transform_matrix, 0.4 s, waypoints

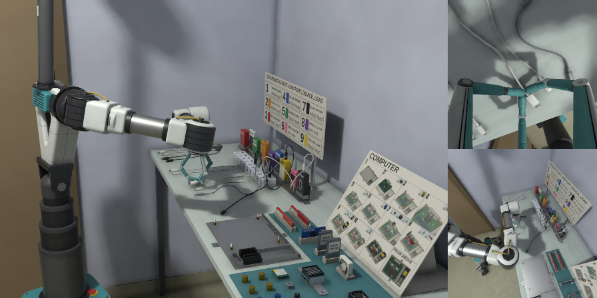R 522 -177 -4, 0 1 -100, -97 -26 0, 2, tips 0 -1 167, 10 6 167, -8 4 166. Base. Camera -583 -1795 796, 58 76 -31, 80 -60 1
matrix: 0.262 -0.965 0.001 0.522 -0.965 -0.262 0.005 -0.177 -0.005 -0.003 -1.000 -0.004; gripper: 0.002; thumb: 0.000 -0.001 0.167; index: 0.010 0.006 0.167; middle: -0.008 0.004 0.166
base: 0.000 0.000 0.000

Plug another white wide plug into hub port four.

matrix: 0.262 -0.965 0.000 0.522 -0.965 -0.262 0.005 -0.177 -0.005 -0.002 -1.000 0.018; gripper: 0.000; thumb: 0.000 0.001 0.166; index: 0.007 0.004 0.166; middle: -0.007 0.004 0.165
